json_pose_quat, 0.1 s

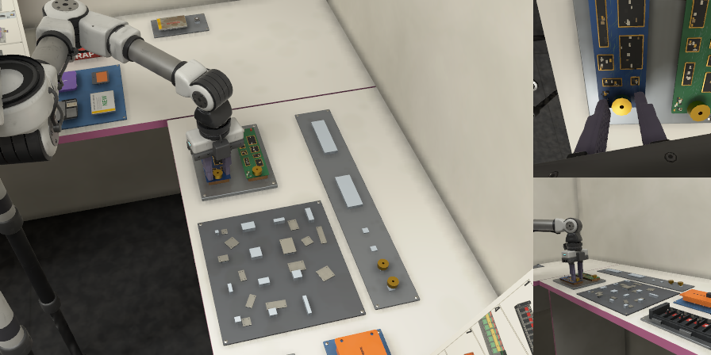R 582 74 36, -1 0 -100, 99 12 -1, 29. Base. Camera 389 -861 1018, 21 65 -73, 95 -31 0
{"arm": {"position": [0.582, 0.074, 0.036], "rotation": [0.002, -0.663, -0.748, 0.002], "gripper": 0.029}, "base": [0.000, 0.000, 0.000]}

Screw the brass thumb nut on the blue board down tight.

{"arm": {"position": [0.582, 0.074, 0.035], "rotation": [0.001, -0.663, -0.749, 0.001]}}
